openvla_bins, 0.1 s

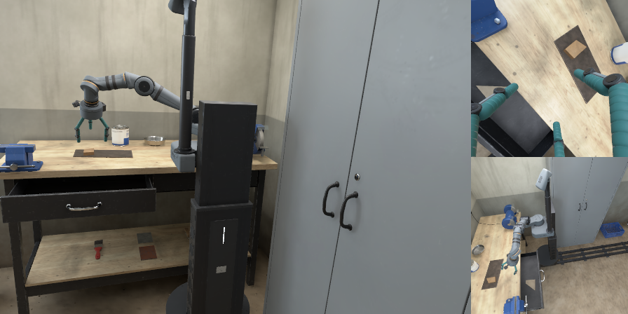R -732 -101 1710, -25 76 60, -37 -65 66, 127. Base. Camera 558, 8 -96 -26

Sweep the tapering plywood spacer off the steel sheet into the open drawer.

done
